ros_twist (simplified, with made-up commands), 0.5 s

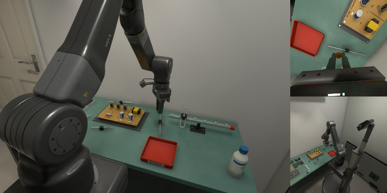R 535 -136 117, 0 0 -100, 84 55 0, 18. Base. Camera -127 -263 549, 84 26 -47, 30 -95 3

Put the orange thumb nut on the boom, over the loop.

twist: {linear: {x: 0.103, y: -0.181, z: -0.012}, angular: {x: 0.02, y: 0.00, z: 0.55}}
gripper: {position: 0.012}
cmd_vel: {linear: {x: 0.000, y: 0.000}, angular: {z: 0.000}}
